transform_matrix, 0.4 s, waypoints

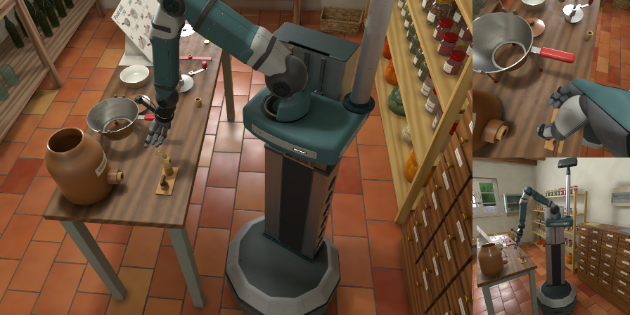R 227 -443 150, 67 -19 -72, -74 -24 -63, 46, tips 16 19 124, 21 78 125, 4 82 125. Base. Camera 829 414 1186, -52 -41 -75, -57 82 -5
matrix: 0.053 -0.740 0.671 0.227 -0.952 -0.240 -0.189 -0.443 0.300 -0.629 -0.717 0.150; gripper: 0.046; thumb: 0.016 0.019 0.124; index: 0.021 0.078 0.125; middle: 0.004 0.082 0.125
base: 0.000 0.000 0.000

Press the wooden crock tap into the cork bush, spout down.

matrix: 0.105 -0.738 0.667 0.193 -0.929 -0.313 -0.200 -0.391 0.356 -0.598 -0.718 0.119; gripper: 0.041; thumb: 0.015 0.018 0.124; index: 0.021 0.076 0.126; middle: 0.004 0.076 0.126
base: 0.000 0.000 -0.001
